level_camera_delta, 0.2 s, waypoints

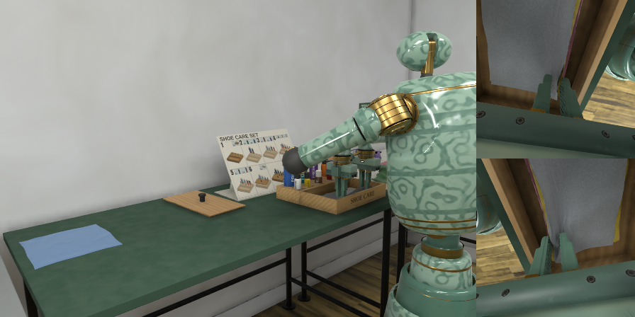R 511 410 1533, -1 100 0, -63 0 78, 14. L 385 410 1426, 0 100 0, 64 0 -77, 14. Base. Camera 466, -1 18 98, 100 3 0

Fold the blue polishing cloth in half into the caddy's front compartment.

R503490497500500500500 L503490497500500500500 B500500500
